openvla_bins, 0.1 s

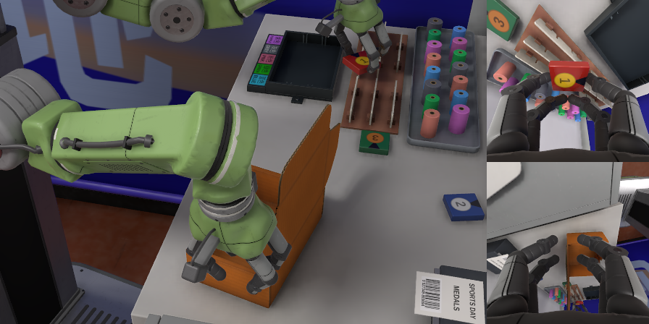R -1 129 839, 11 59 80, -89 -30 34, 29, tips 18 -23 147, 18 22 147, -18 23 147, -18 -23 147. L 245 -212 1348, 30 61 73, -51 -54 67, 49, tips 18 33 147, 18 -32 147, -18 -8 141, -18 8 141. Base. Camera 805, -1 -77 -63

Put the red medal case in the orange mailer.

128 128 128 128 128 128 59 128 128 128 128 128 128 128 128 128 128 128 128 125 139 113 129 141 139 69 128 130 129 128 125 129 128 126 129 128 130 129 128 128 128
